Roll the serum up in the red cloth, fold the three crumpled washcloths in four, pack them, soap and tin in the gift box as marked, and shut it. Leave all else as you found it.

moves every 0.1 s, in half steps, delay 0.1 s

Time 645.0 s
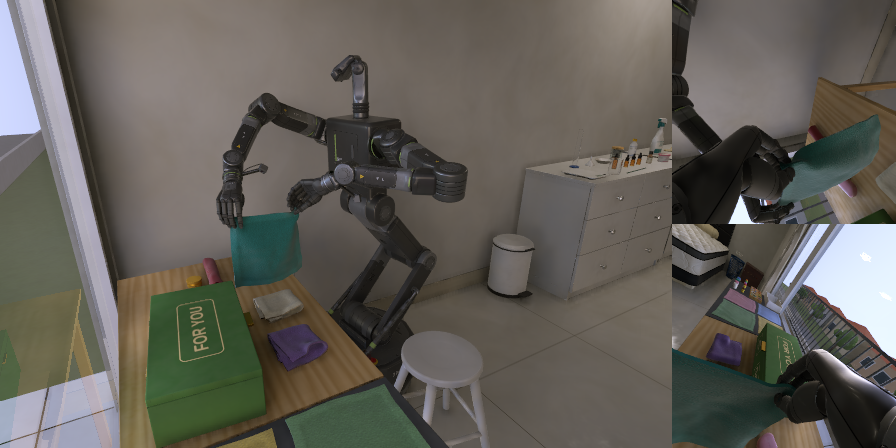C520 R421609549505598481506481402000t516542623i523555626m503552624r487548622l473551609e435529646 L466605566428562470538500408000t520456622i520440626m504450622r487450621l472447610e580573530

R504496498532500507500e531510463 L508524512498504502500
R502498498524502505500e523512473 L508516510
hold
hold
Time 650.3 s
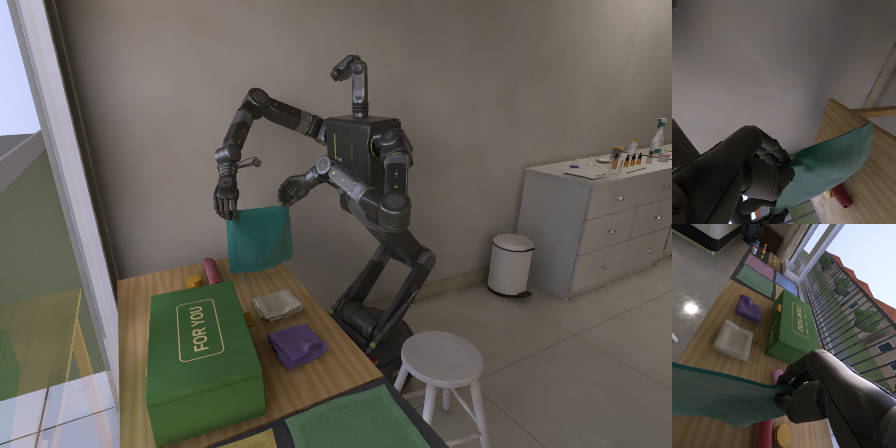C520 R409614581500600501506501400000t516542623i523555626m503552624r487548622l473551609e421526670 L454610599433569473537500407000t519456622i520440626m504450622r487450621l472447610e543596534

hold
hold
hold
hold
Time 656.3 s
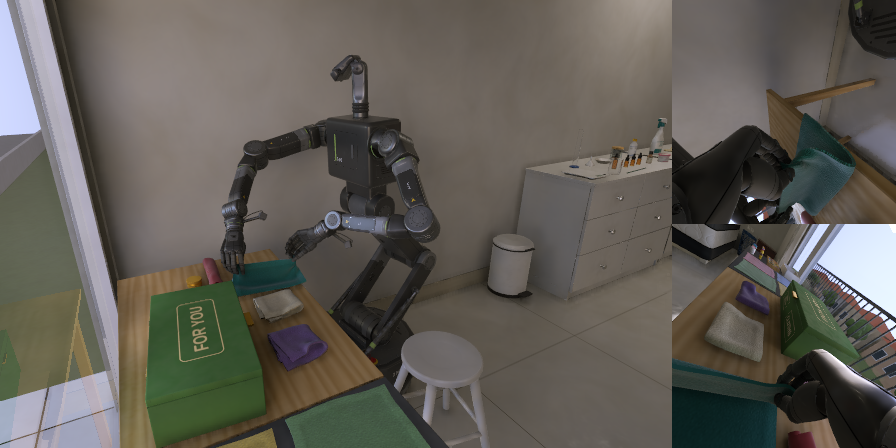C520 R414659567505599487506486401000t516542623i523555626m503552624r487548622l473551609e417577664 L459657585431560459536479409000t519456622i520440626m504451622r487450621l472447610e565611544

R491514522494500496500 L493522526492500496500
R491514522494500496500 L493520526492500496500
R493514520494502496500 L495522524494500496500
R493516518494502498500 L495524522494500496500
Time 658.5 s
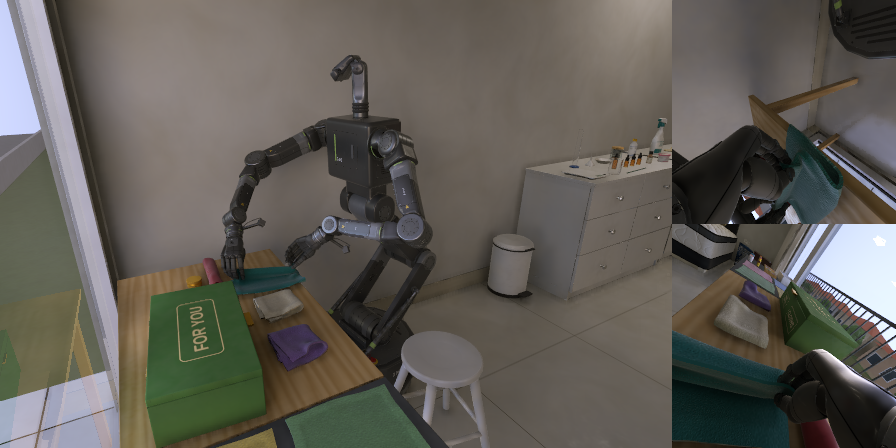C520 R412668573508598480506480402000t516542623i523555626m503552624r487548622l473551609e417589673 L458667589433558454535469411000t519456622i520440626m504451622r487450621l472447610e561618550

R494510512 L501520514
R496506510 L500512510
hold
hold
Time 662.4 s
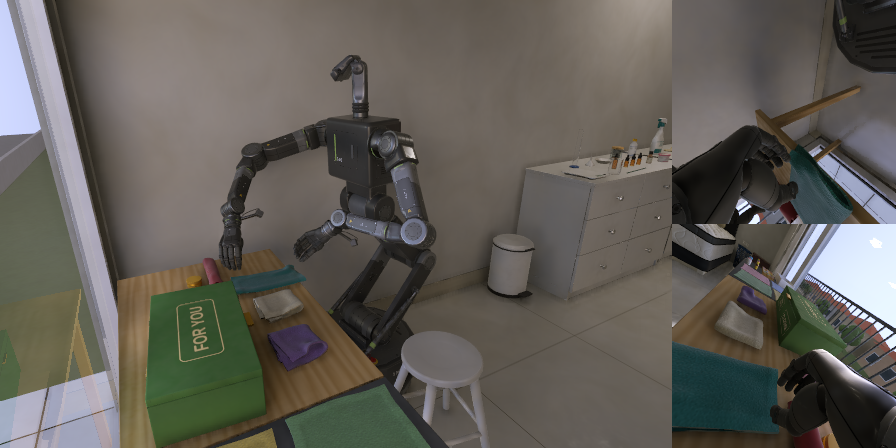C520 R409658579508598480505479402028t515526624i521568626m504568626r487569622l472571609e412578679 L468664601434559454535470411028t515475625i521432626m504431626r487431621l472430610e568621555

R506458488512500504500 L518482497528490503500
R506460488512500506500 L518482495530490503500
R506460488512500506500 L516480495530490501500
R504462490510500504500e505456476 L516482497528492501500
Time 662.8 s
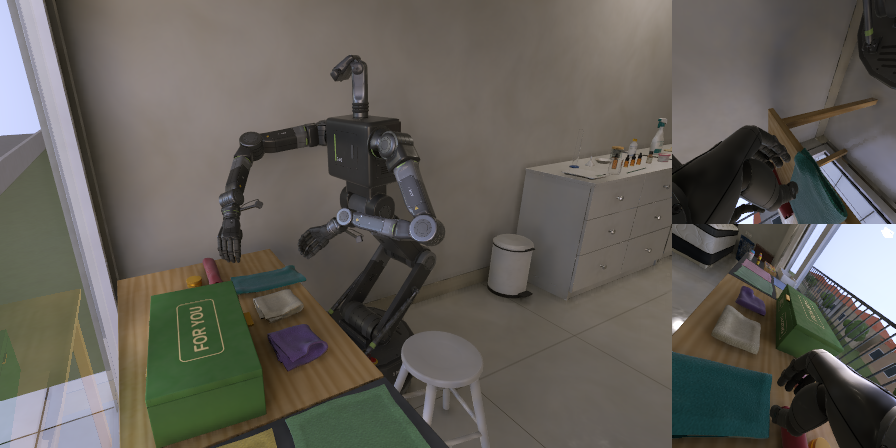C520 R410649577505599488506487401028t515526624i521568626m504568626r487569622l472571609e412564672 L472660601436567462542490410028t515475625i521432626m504431626r487431621l472430610e575617552

R502474494506500502500e504476488 L510488500518496501500
Re502492496
hold
hold
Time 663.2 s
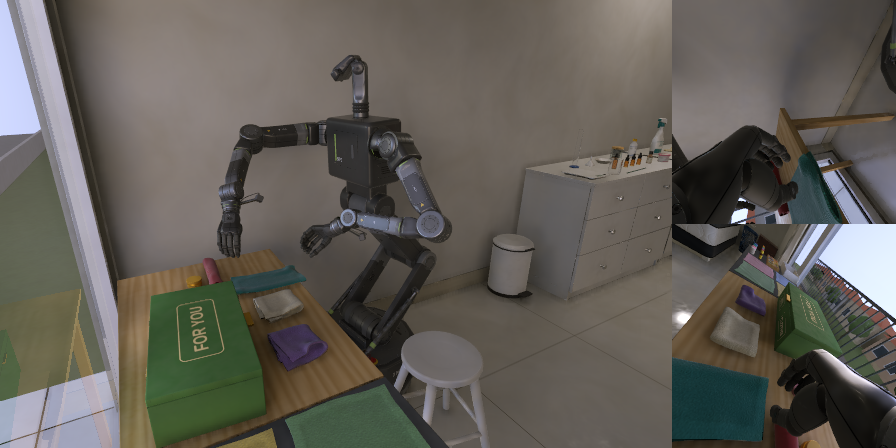C520 R411645575504600492506492401028t515526624i521568626m504568626r487569622l472571609e413561670 L474658601437571468545500411028t515475625i521432626m504431626r487431621l472430610e577615551

hold
hold
L500500500
hold
L502500500
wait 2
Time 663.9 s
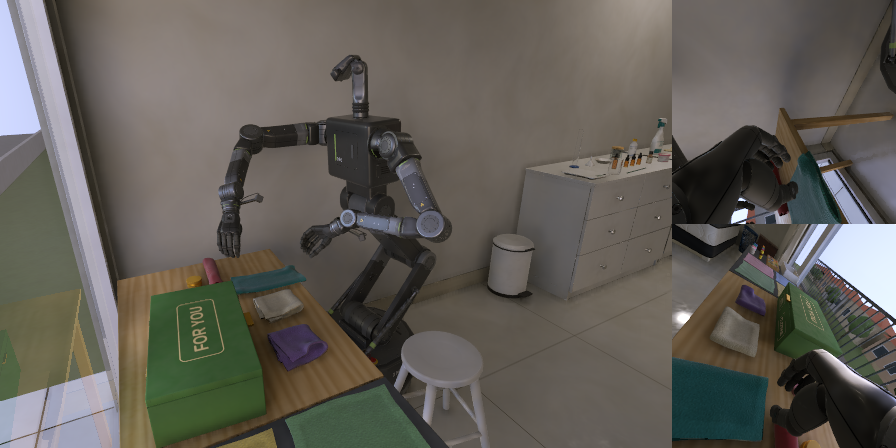C520 R410645575504600492506491401028t515526624i521568626m504568626r487569622l472571609e413561670 L474659600437571468545500411028t515475625i521432626m504431626r487431621l472430610e577615551

hold
R488482500502500502500 L498498500510488500500t500502500i500498500m500498500r500498500l500497500
R474466499 L496500496518476501500t500501500m500499500r500499500l500498500
R468456497504502502500 L494500496522472501500t500504500i500496500m500496500r500496500l500495500
R468458497 L494500496522472501500t500501500i500499500m500499500r500499500l500499500
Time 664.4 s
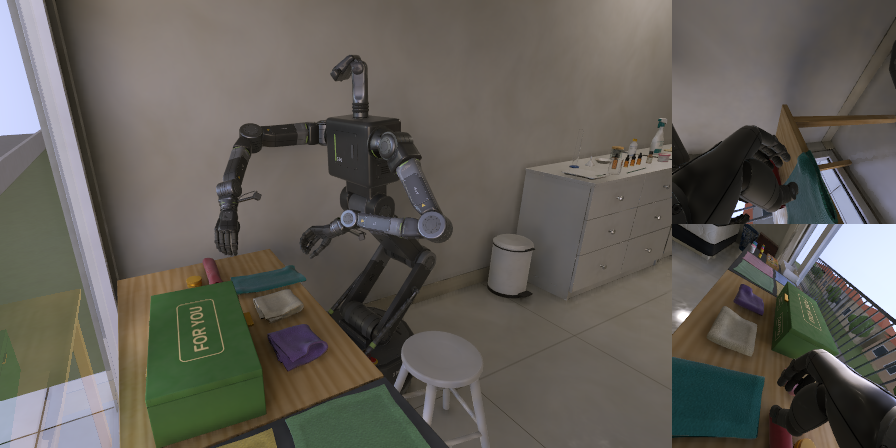C520 R407641575503600493506493400028t515526624i521568626m504568626r487569622l472571609e413559671 L473659600440573468554507416031t515476625i521430626m504430626r487430621l472428610e581618556

R470458495504502502500 L496498496522472501500t500505500i500495500m500495500r500495500l500495500
R468460497 L496498496522472501500t500501500i500499500m500499500r500499500l500499500
R470458497504502502500 L494498496520472501500t501506500i500494500m500494500r500494500l500494500
R470462497 L494498496520472501500t501501500i500499500m500499500r500499500l500499500
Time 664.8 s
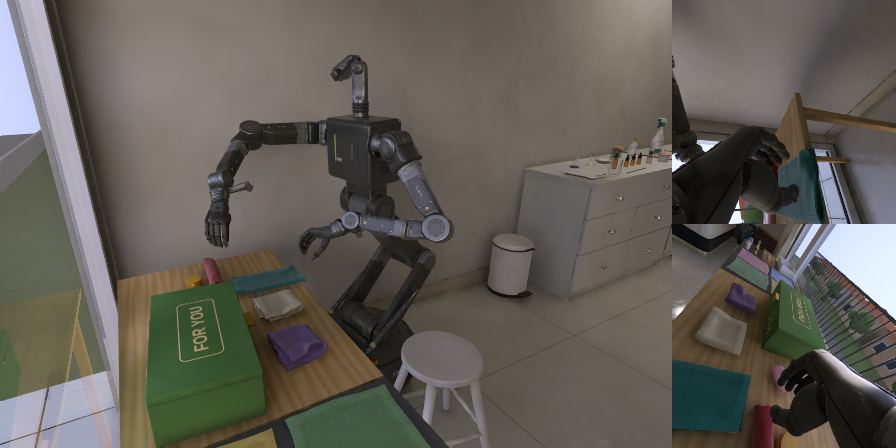C520 R400633574502600496504496400028t515526624i521568626m504568626r487569622l472571609e413556670 L472659598446578469570521432038t514479625i521426626m504427626r487426622l472424610e585622565

R470458495504502502500 L496498496522472501500t500507500i500494500m500494500r500494500l500494500
R472462497 L496500496520474501500t500505500
R482474499 L498500498512482500500e500508512
L500500500504494500500e487490468
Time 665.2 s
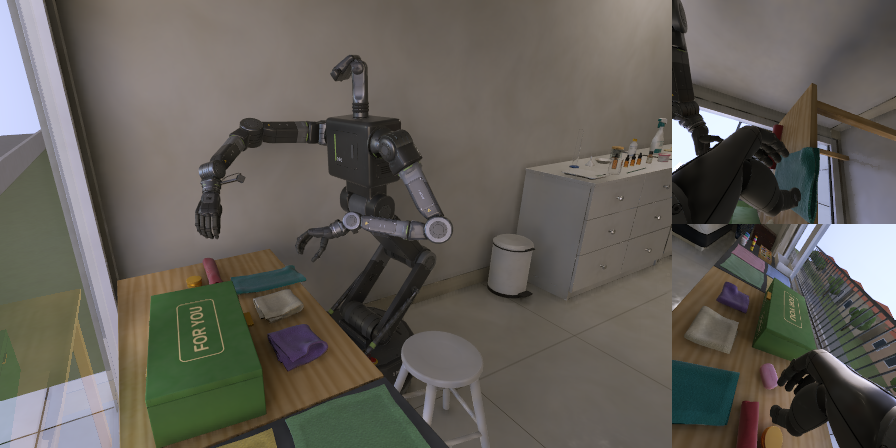C520 R394625573501600498503498400028t515526624i521568626m504568626r487569622l472571609e414554668 L471660598452583471581530451049t515485625i521421626m504421626r487420622l472418610e587626573

Le480480445
Le476476445
Le474476445
R500498502 Le472474447
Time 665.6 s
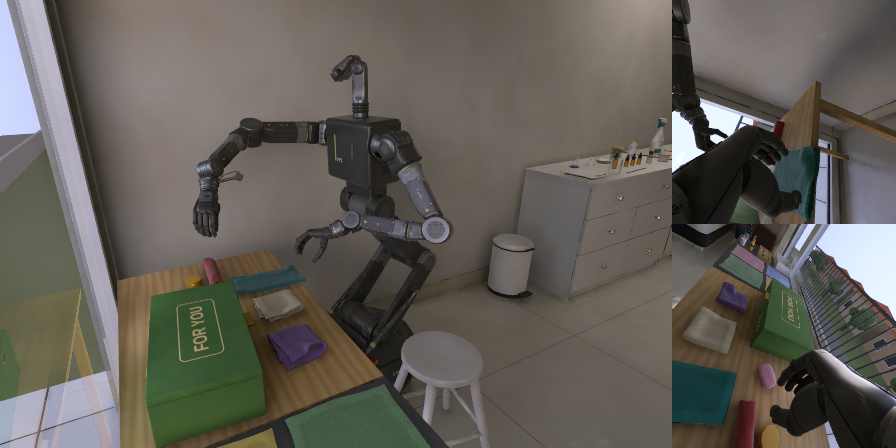C520 R393624573501600498503498400028t515526624i521568626m504568626r487569622l472571609e414554668 L471660597452583471582531451051t515486625i521420626m504420626r487420621l472418610e582621561

Le468474449
Le466472453
Le466474457
R492486500502500500500 L500498498506492500500t500502500i500497500m500497500r500497500l500497500e479486477
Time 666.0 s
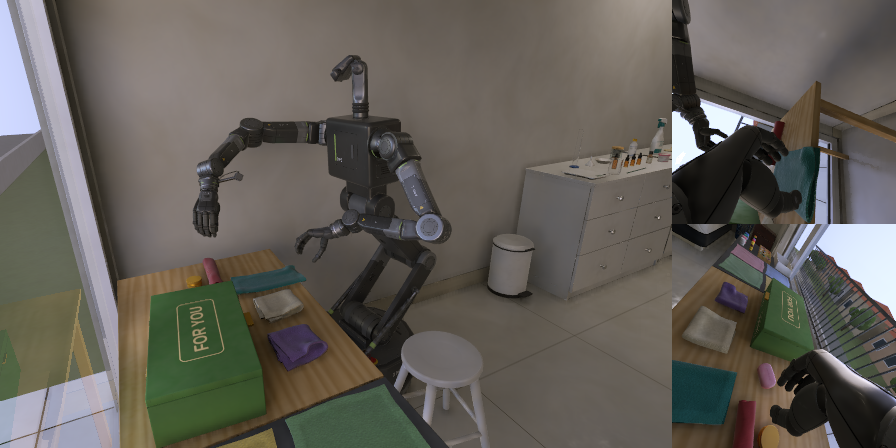C520 R393625573501600498503498400028t515526624i521568626m504568626r487569622l472571609e414554668 L471660597452583471582531451051t515486625i521420626m504420626r487420621l472418610e575616551

R478470499 L498500496516480499500
R466450503502504502500 L494502496520474505500t500502500r500498500
R463440515502506502500 L494510498518474511500
R461432522500508500500 L494512498517474515500
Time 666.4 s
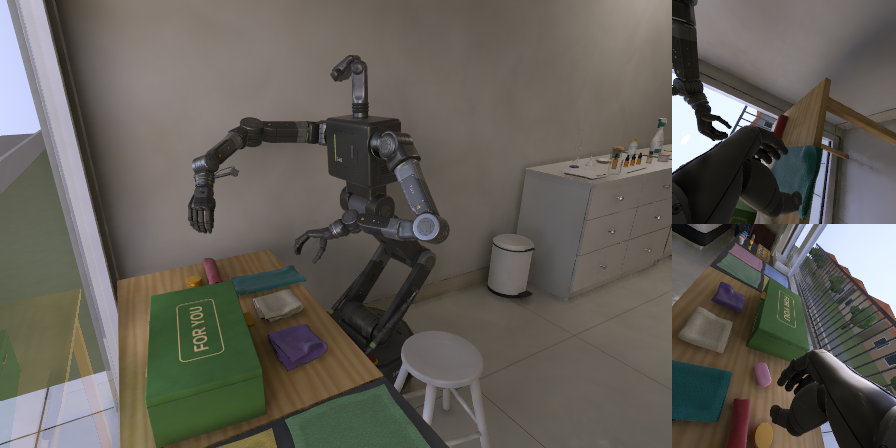C520 R388618573500600500501500400028t515526624i521568626m504568626r487569622l472571609e414551668 L470661596454585474587537467055t515488625i521418626m504418626r487417621l472415610e577619556

R461432524500508500500 L492514498517474515500
R459432522500508500500 L492514498517474515500e522530555
R459432520500508500500 L494516498517474517500e520528557
R459434520500508500500 L494514498517474517500e518528561
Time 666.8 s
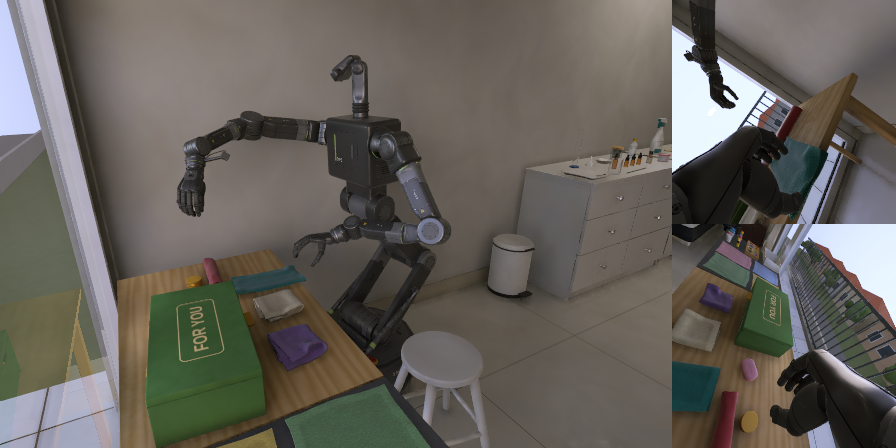C520 R379603578501600500496500400028t515526624i521568626m504568626r487569622l472571609e414545670 L469664596449582475586550490056t515488625i521417626m504417626r487417621l472415610e582625568

R461432520500508500500 L492514498517474515500e515526563
R461432522500508500500 L492514498517474515500
R461432522500508500500 L494514498517474515500
R459432522500508500500 L494516498517474515500
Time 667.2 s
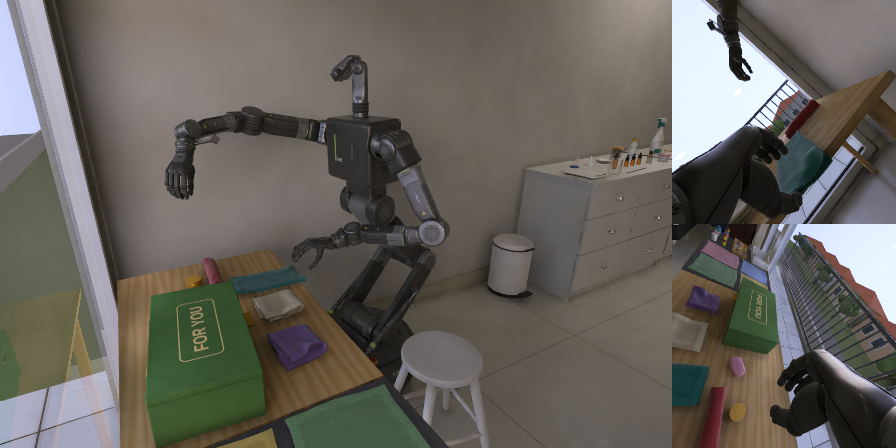C520 R370589582501600499490499401028t515526624i521568626m504568626r487569622l472571609e416541668 L467667595444579475579560513056t515488625i521417626m504417626r487417621l472415610e585631581

R459434520502508500500 L492514496517474515500
R472452513 L490516496512480512500
R490480504 L490520496
L490522496e484506497
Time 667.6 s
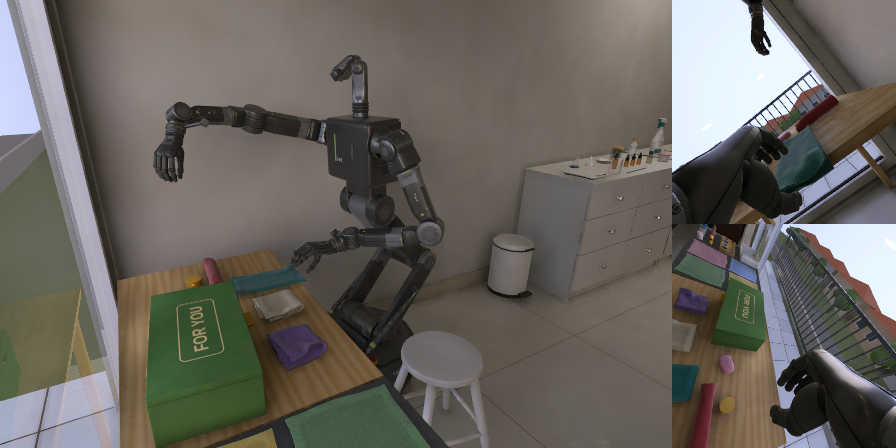C520 R364578585501600500485500401028t515526624i521568626m504568625r487569622l472571609e419540662 L465671594441576474570564531056t515488625i521417626m504417626r487417621l472415610e583634590

L490522496e481504485
L490522496e481504487
L490520494
L494514498
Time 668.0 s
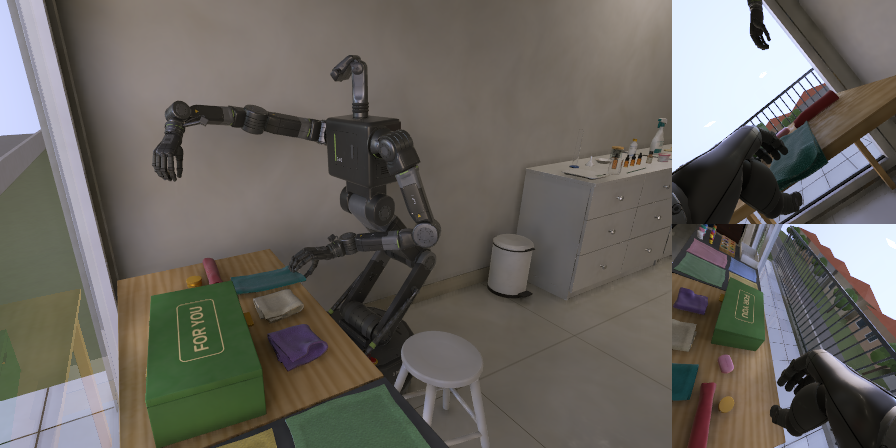C520 R363578585501600500485500401028t515526624i521568626m504568625r487569622l472571609e419540661 L462676593441576474570564531056t515488625i521417626m504417626r487417621l472415610e580635587

hold
hold
hold
L494498496
L486498495
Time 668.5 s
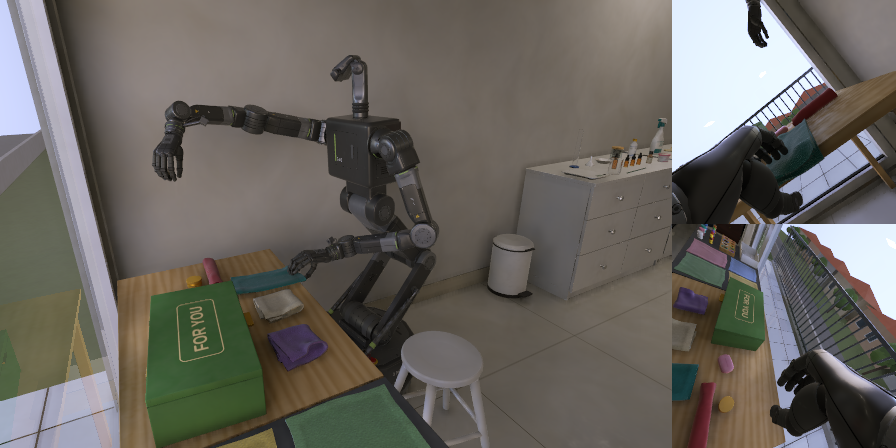C520 R363578585501600500485500401028t515526624i521568626m504568625r487569622l472571609e419540662 L462677593441577474570564531056t515488625i521417626m504417626r487417621l472415610e579635588

L482498493
L482498493
L484498493
L486496495t500497500i500502500m500503500r500503500l501501500
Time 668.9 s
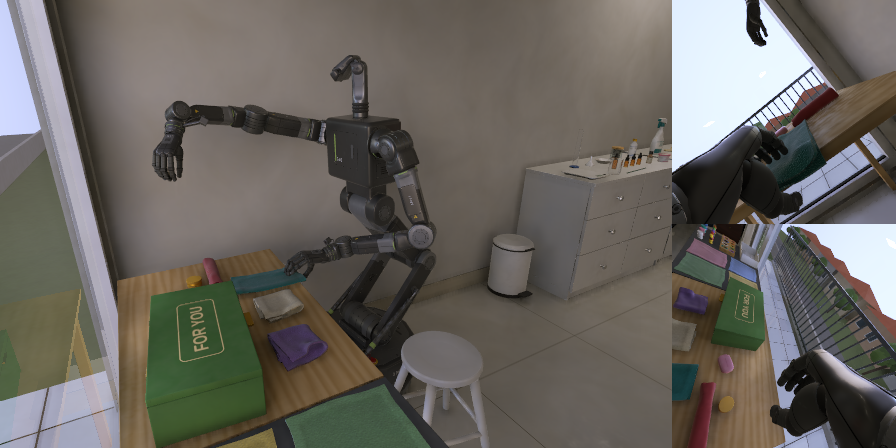C520 R363578585501600500485500401028t515526624i521568626m504568625r487569622l472571609e419540662 L458677591441577474570564531056t515488625i521417626m504417626r487417621l472415610e576636587

Li500501500m500501500r500504500l501505500
L498494500t501489499i500505499m500503499r500505500l500506500
L502494502t500496500m500505500l500502499
Lt500496500i500505500m500505500r500505500l500502499
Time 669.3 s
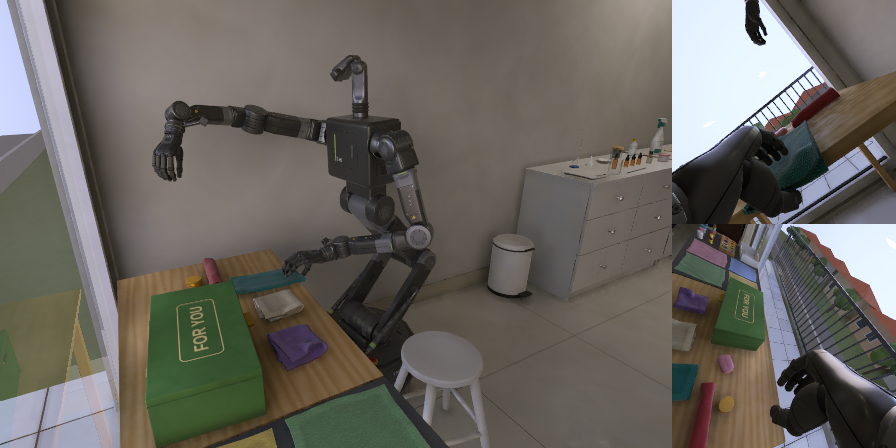C520 R363578585501600500485500401028t515526624i521568626m504568625r487569622l472571609e419540662 L456677591441577474570564531047t515482624i521421625m504420625r487421622l473420610e575636587

L504496502t499498500i500505500m500505500r500505500l500503500
L504494502t500497500m500505500r500505500l500506500
L504494502t500496500i500505500m500505500r500505500l500506500
Lt500496500i500505500m500505500r500505500l500505500
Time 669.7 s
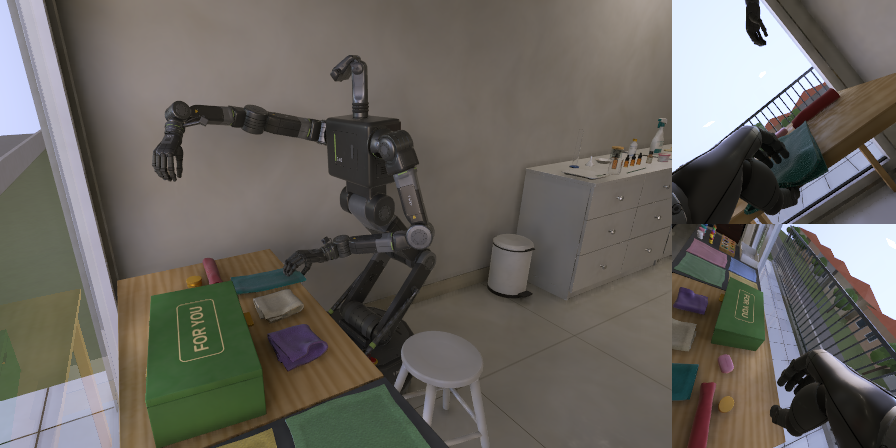C520 R363578585501600500485500401028t515526624i521568626m504568625r487569622l472571609e419540662 L457676591441576474570564531038t515479624i521426625m504426625r487427622l472424609e575636587

L504496500t500496500m500505500r500505500l500505500
L504494502t500496500i500505500m500505500r500505500l500505500
L504494502t500496500i500505500m500505500r500505500l500505500
L502494502t500494500i500507500m500505500r500505500l500505500
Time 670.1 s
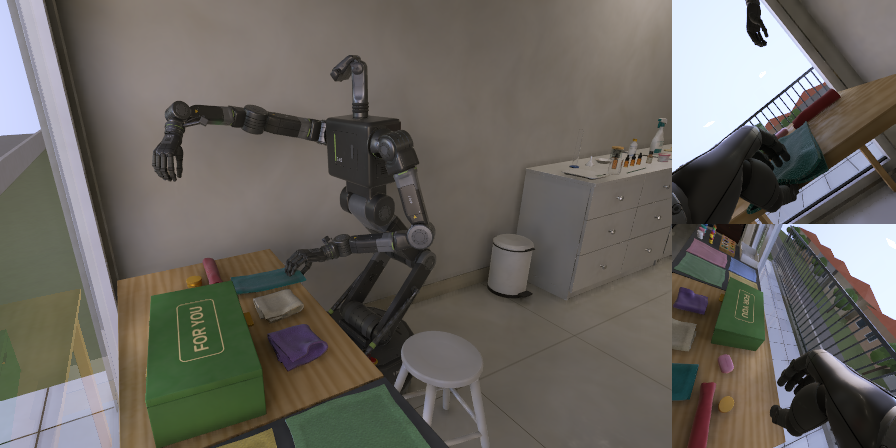C520 R363578585501600500485500401028t515526624i521568626m504568625r487569622l472571609e419540662 L457675591441577474570564531028t515475624i521432625m504432625r487433622l472430609e576636587

L502494502i500505500m500505500r500505500l500505500
L502494502t500493500i500505500m500505500r500505500l500505500
L504494502t500501500i500505500m500505500r500505500l500505500
Li500505500m500505500r500505500l500505500
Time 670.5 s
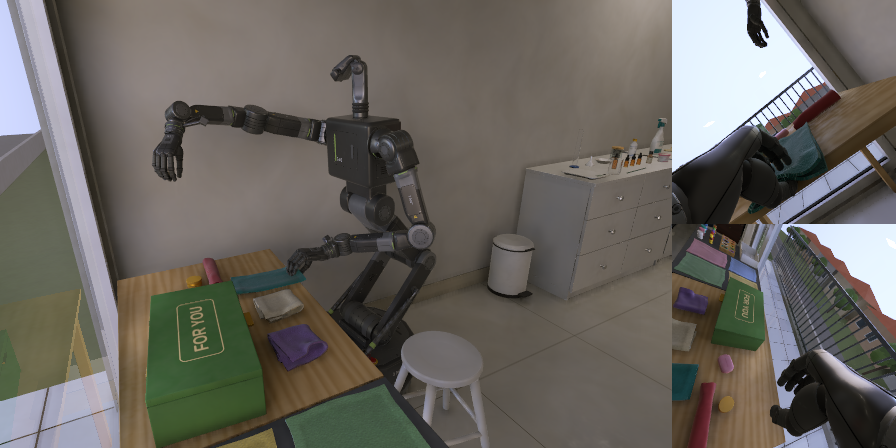C520 R363578585501600500485500401028t515526624i521568626m504568625r487569622l472571609e419540662 L457675592441577474570564531017t515470625i521438625m504439626r487439622l472436609e577636587

L502496500i500505500m500506500r500505500l500505500
L502496500i500505500m500506500r500505500l500505500
L502496502i500505500m500506500r500505500l500505500
Li500506500m500506500r500505500l500505500
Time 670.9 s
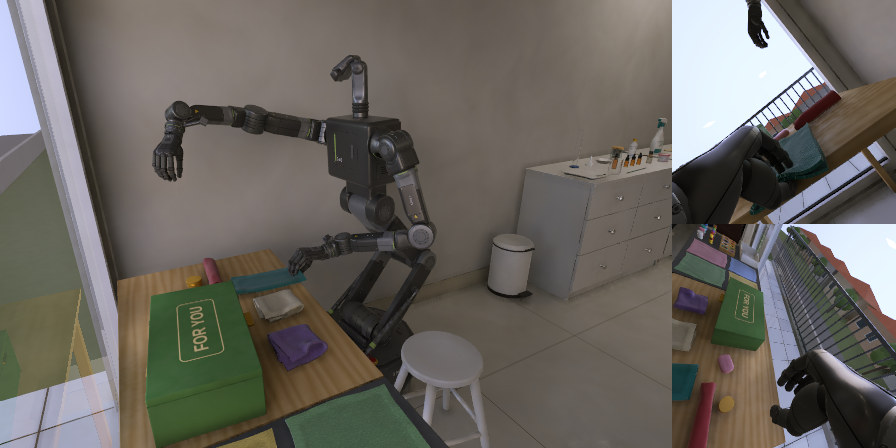C520 R363578585501600500485500401028t515526624i521568626m504568625r487569622l472571609e419540662 L458674592441576474570564531013t515473625i521444626m504445626r487445622l472442609e577636587

Li500506500m500506500r500505500l500505500
Li500506499m500506499r500506500l500505500
Lt500491498m501503498l501505500
Lt502478494i499510496m501506496
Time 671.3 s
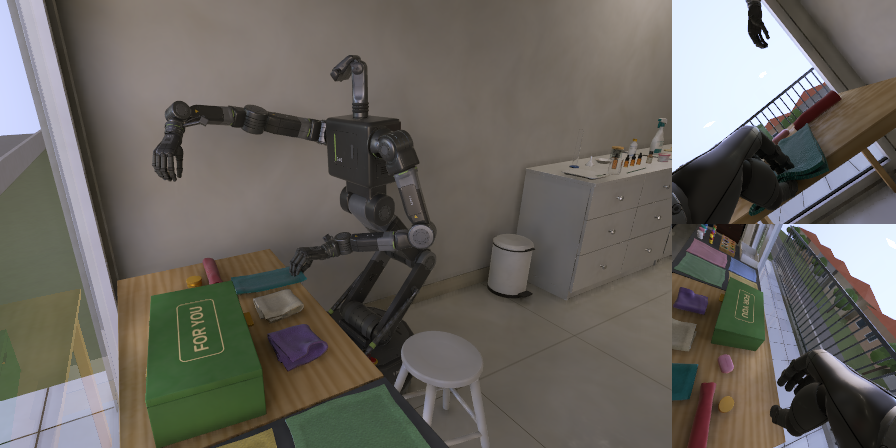C520 R363578585501600500485500401028t515526624i521568626m504568625r487569622l472571609e419540662 L458674592441576474570564531008t515473625i521451625m503450626r487452622l472449609e577636587

Lt503468488i498514493m501509495
Lt503469487i498516492m501510495
Lt503470487
hold
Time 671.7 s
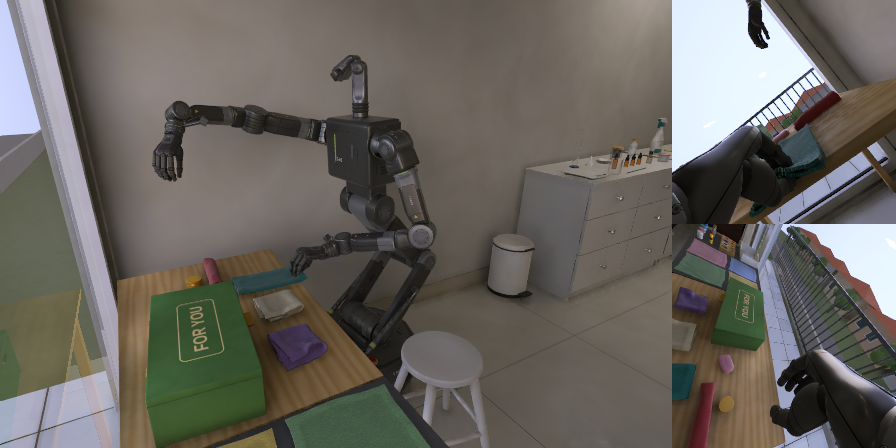C520 R363578585501600500485500401028t515526624i521568626m504568625r487569622l472571609e419540661 L458674592441576474570565531000t516466623i523451625m505450626r487453622l473451609e577636587

Li497517492m500510495
Li498518492m499511495
hold
Lt503470487
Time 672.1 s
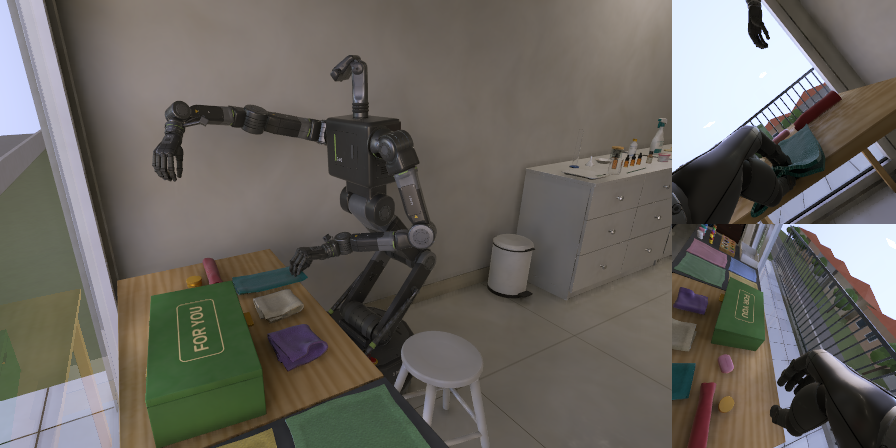C520 R363578585501600500485500401028t515526624i521568626m504568625r487569622l472571609e419540662 L458674592441576474570565531000t515466624i521451625m505451626r487453622l473451609e577636587

L502500500t504469487i498519491
Lm502510495
L502498498
L496486496502500496500t504468486
L492470494504500494500
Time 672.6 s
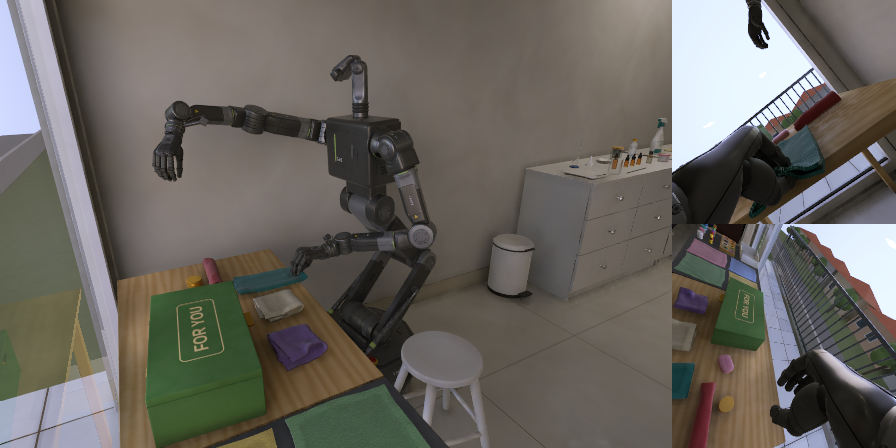C520 R363578585501600500485500401028t515526624i521568626m504568625r487569622l472571609e419540662 L458673592441577474570564531000t515466624i521451625m502452626r487453622l473451609e577636587

L488462494504498492500
L488462494504498492500
L486464495504500490500
L486468493504500490500
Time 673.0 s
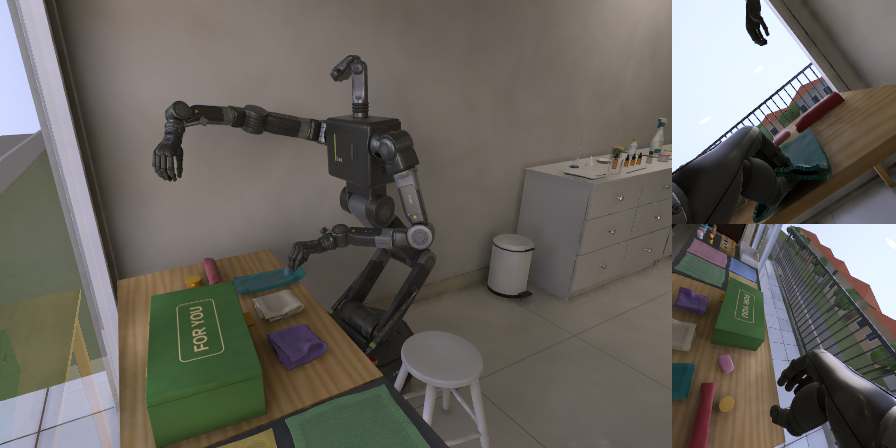C520 R363578585501600500485500401028t515526624i521568626m504568625r487569622l472571609e419540662 L455666590446581476574559533000t515466624i522451625m502453625r487453622l473451609e574636584

L484470493504500490500
L484472493506500488500
L484472493506498488500
L482470491506498488500
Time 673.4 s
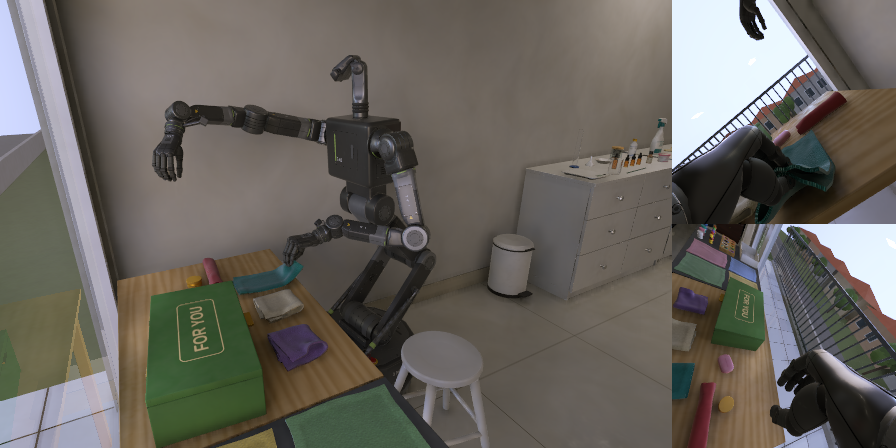C520 R363578585501600500485500401028t515526624i521568626m504568625r487569622l472571609e419540662 L452660589454586479578551535000t515466624i522451625m502453625r487453622l473451609e568636580

L473472487507498484500e447498472
L465474483509498480500
L463476483511498478500
L463478481511498478500
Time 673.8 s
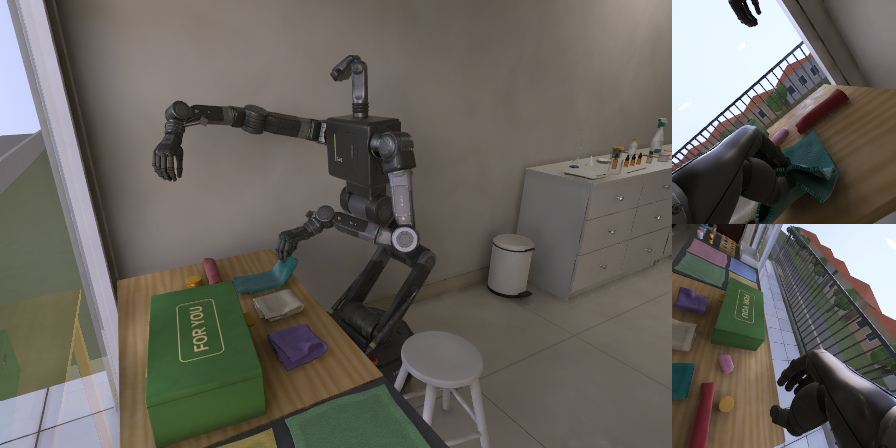C520 R363578585501600500485500401028t515526624i521568626m504568625r487569622l472571609e419540662 L446655586465592484584538539000t515466624i522451625m502453625r487453622l473451609e555636575

L461484482511500478500
L461492482511500476500
L461496482511498476500
L461498482509498478500
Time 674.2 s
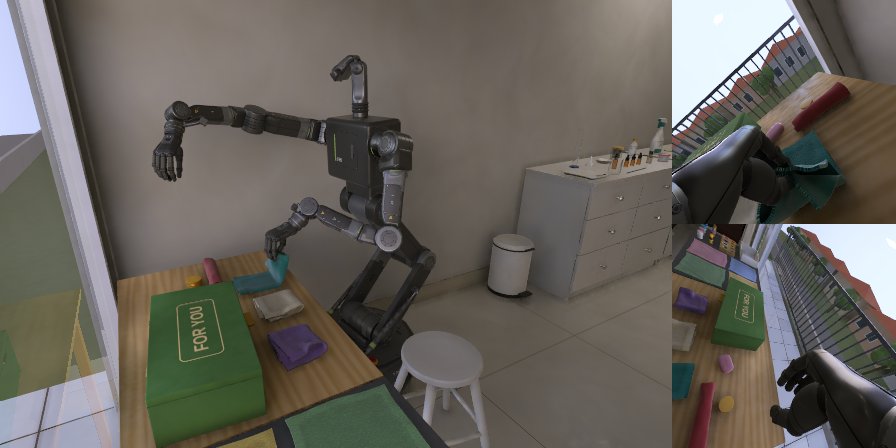C520 R363578585501600500485500401028t515526624i521568626m504568625r487569622l472571609e419540662 L438654582483598492589519542000t515466624i522451625m502453625r487453622l473451609e539633573

L463502481509498480500
L463508481511498480500e438478490
L463512481511498480500e437470482
L465512481509498480500e441464478
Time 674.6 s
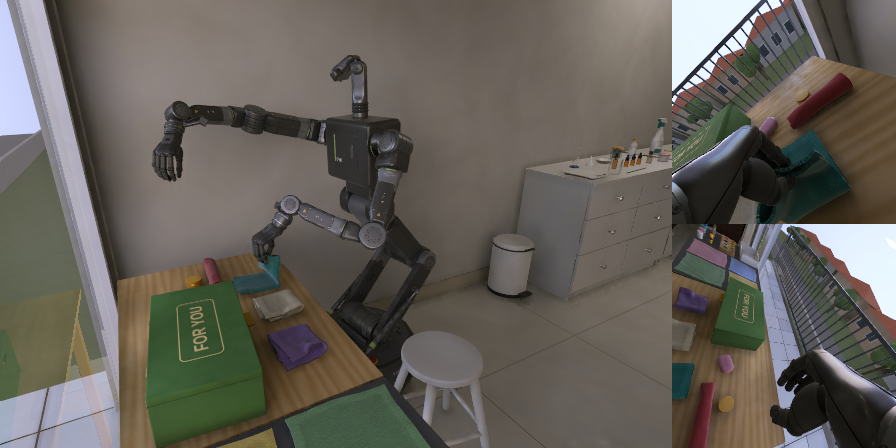C520 R363578585501600500485500401028t515526624i521568626m504568625r487569622l472571609e419540662 L431655578499600499590502544000t515466624i521451625m502454625r487453622l473451609e526628570

L469514483509498482500e449468486
L473518485507498484500
L475520487507498486500
L474520489508498488500
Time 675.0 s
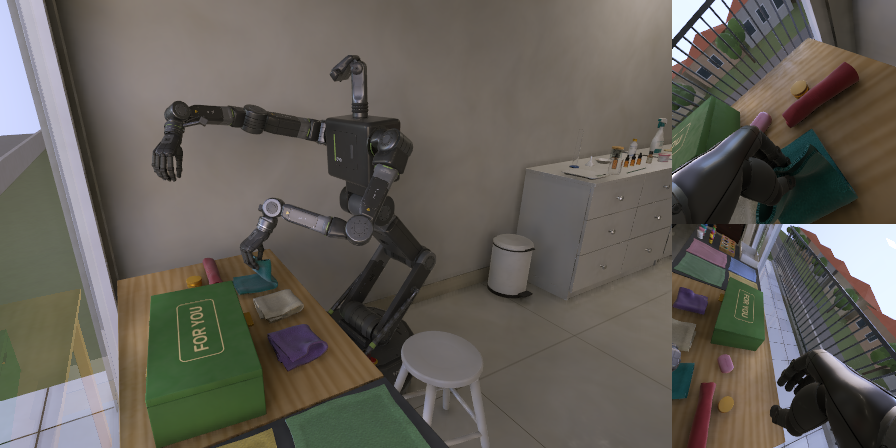C520 R363578585501600500485500401028t515526624i521568626m504568625r487569622l472571609e419540662 L424659575512599506588486545000t515466624i521451625m502454625r487453622l473451609e516623569

L475524487506500488500
L480524489506500490500
L488516492504498494500
hold
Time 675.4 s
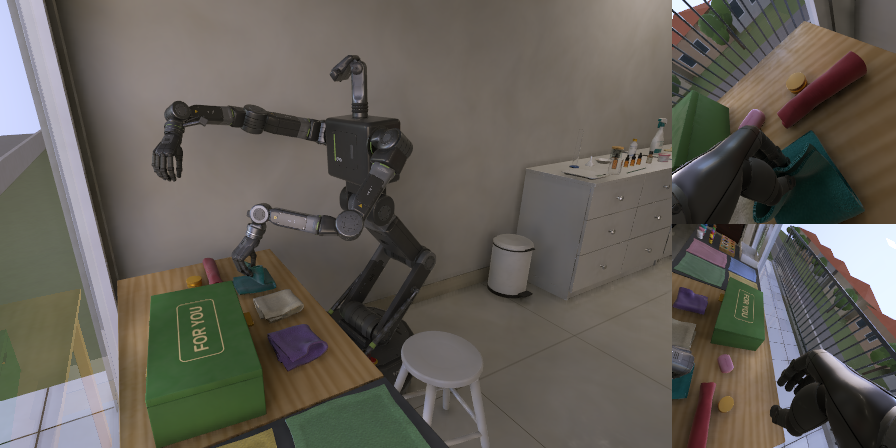C520 R363578585501600500485500401028t515526624i521568626m504568625r487569622l472571609e419540662 L419665573521597511586476545000t515466624i521451625m502454625r487453622l473451609e509619571

hold
L502496500
hold
hold
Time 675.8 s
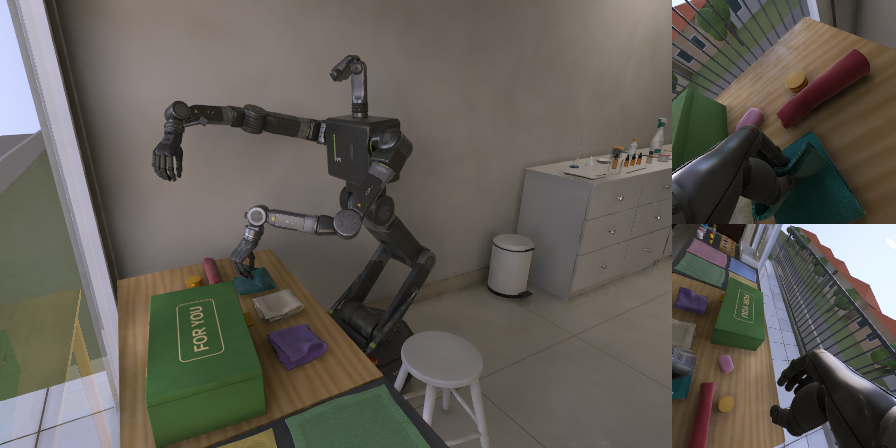C520 R363578585501600500485500401028t515526624i521568626m504568625r487569622l472571609e419540662 L419665572521597511586476545000t515466624i521451625m502454625r487453622l473451609e509619571

L496500498500500498500
L492502496502500496500
L490504494502500496500
L490504494502500496500
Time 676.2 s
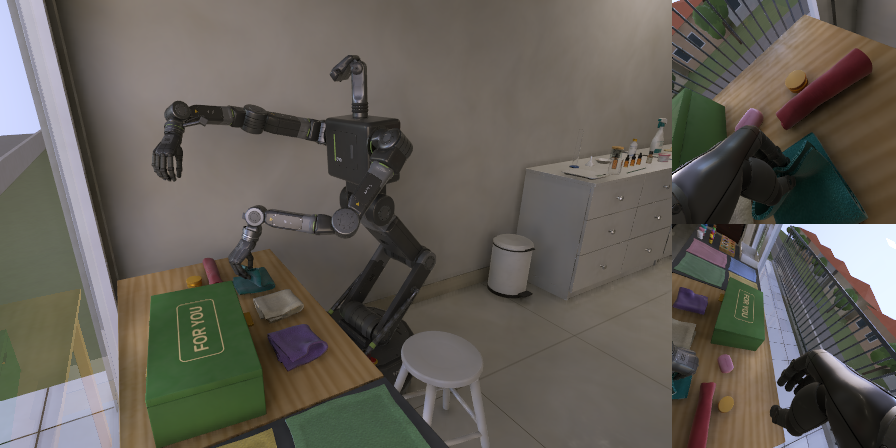C520 R363578585501600500485500401028t515526624i521568626m504568625r487569622l472571609e419540662 L418666572523597512585474545000t515466624i521452625m502454625r487453622l473451609e506618572

L490504494502500496500
L492504494502500496500
L492506494502500496500
L492504496502500498500
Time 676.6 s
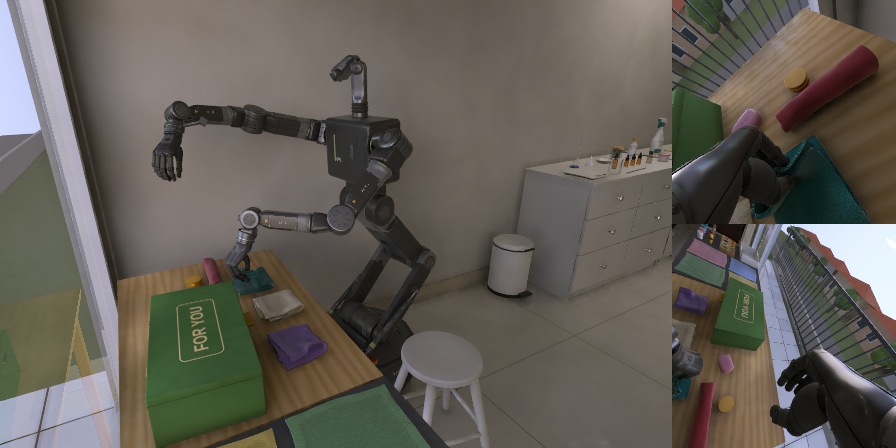C520 R363578585501600500485500401028t515526624i521568626m504568625r487569622l472571609e419540662 L416667571526596513585471545000t515466624i521452625m502454625r487453622l473451609e503616573

L496502498
hold
L502498500500500500500
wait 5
L504496498
hold
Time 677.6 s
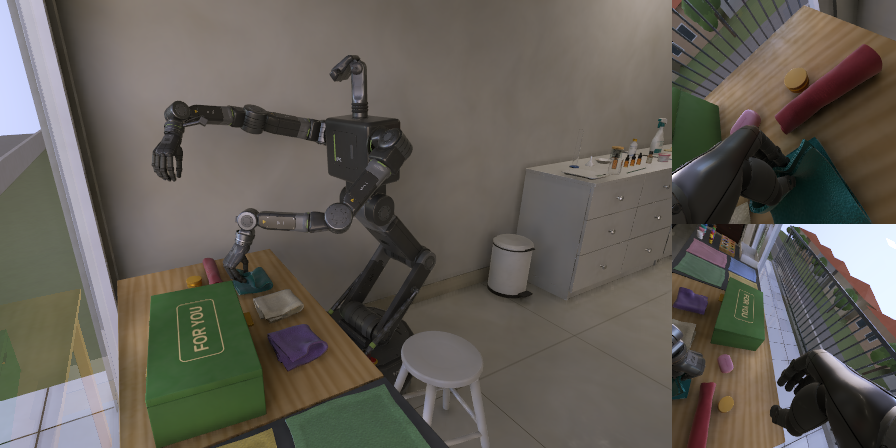C520 R363578585501600500485500401028t515526624i521568626m504568625r487569622l472571609e419540662 L415668570527595514584470544000t515466624i521452625m502454625r487453622l473451609e502614573

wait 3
Lt504468487
Lt503474490i498512494m502504497r500497500l499497500
Lt501487497i499498500m502495499r500493500l499494500
Lt501497500i500492500m501490501r500491500l499491500
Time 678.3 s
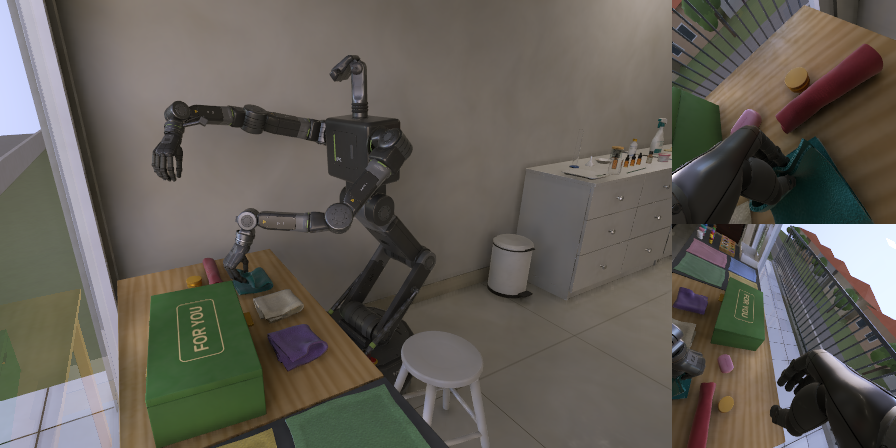C520 R363578585501600500485500401028t515526624i521568626m504568625r487569622l472571609e419540662 L415668570527595514584470544000t514465624i521450625m503452625r487452622l472450609e502615573

Lt501500500i501492500m501490500
Li501495499m501493500r500494500l500494500
Li500497499m501496499l501496500
Li500500499m500499500
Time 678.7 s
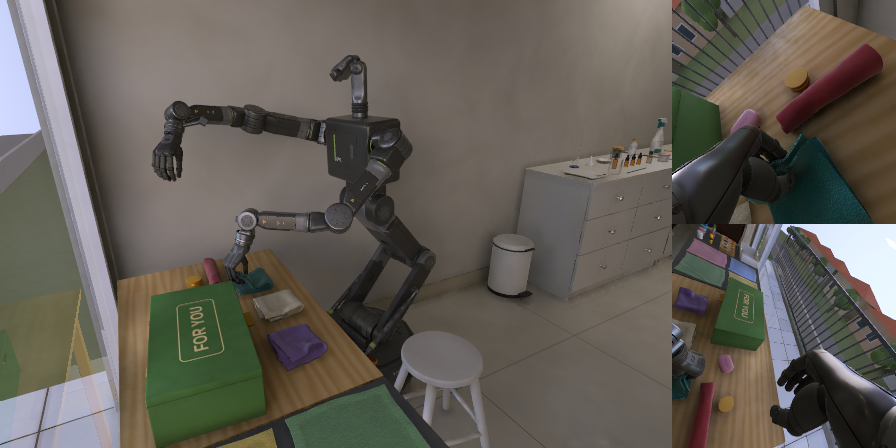C520 R363578585501600500485500401028t515526624i521568626m504568625r487569622l472571609e419540662 L415668570527595514584470544008t515464624i521441625m504441625r487443622l472441609e502615573

Lt500503500i500498500m500498500r500496500l500496500
Lr500496500
Lt500504500i500497500m500497500r500496500l500496500
Lt500505500i500496500m500496500r500495500l500495500
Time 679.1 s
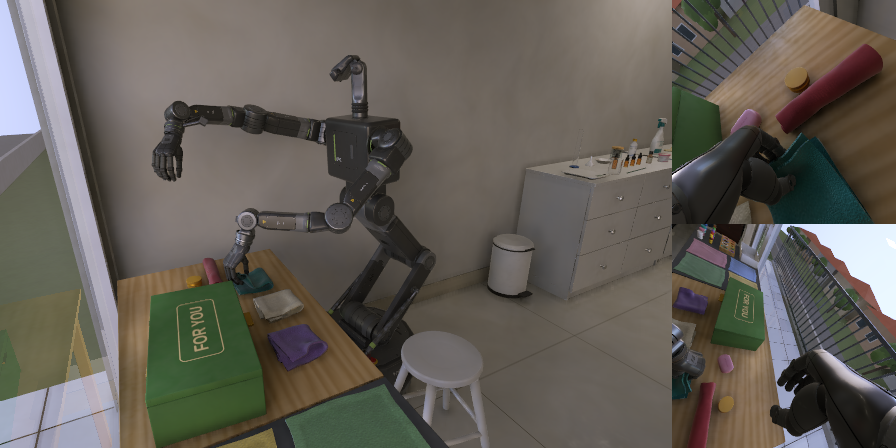C520 R363578585501600500485500401028t515526624i521568626m504568625r487569622l472571609e419540662 L415668570527595514584470544012t515467624i521439625m504439625r487439622l472437609e502614573

hold
hold
Lt500503500i500498500m500497500r500498500l500498500
Lt500504500i500496500m500496500r500496500l500496500
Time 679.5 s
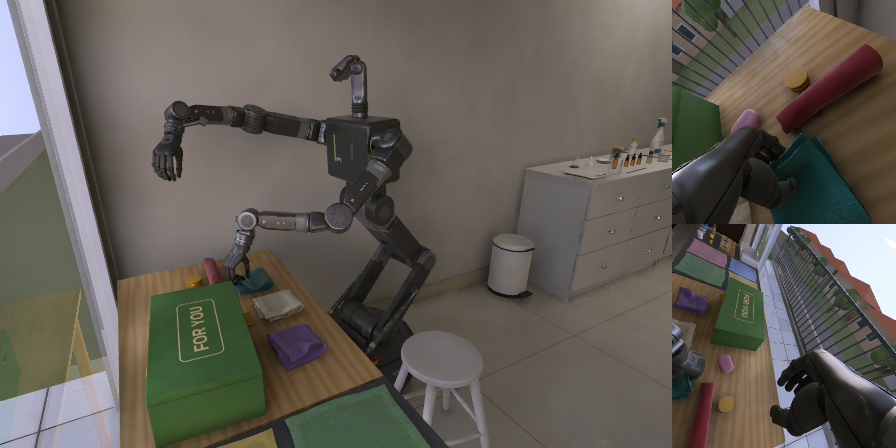C520 R363578585501600500485500401028t515526624i521568626m504568625r487569622l472571609e419540662 L415668570527595514584470544020t515471624i521436625m504436625r487435622l472433609e502614573

hold
hold
L500496500
L496492498
